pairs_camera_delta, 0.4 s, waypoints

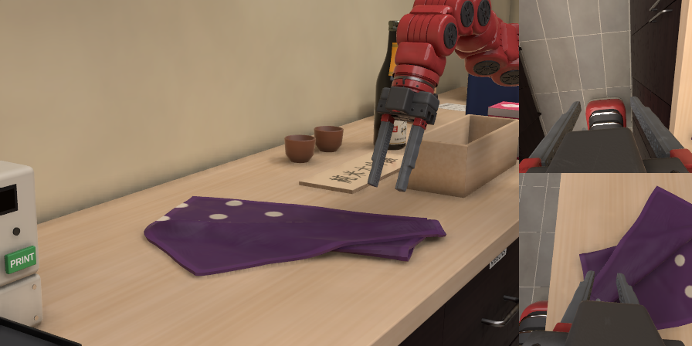R 191 11 1239, -28 95 -13, -80 -15 58, 35. L 410 11 863, -1 97 24, -84 -14 52, 80. Camera 407, 1 -97 -24

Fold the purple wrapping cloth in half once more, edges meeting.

R: position x=-155 y=-42 z=-75 rotation rx=-8.1 ry=+1.1 rz=+6.8 | L: position x=+0 y=+0 z=+0 rotation rx=+0.0 ry=+0.0 rz=+0.1
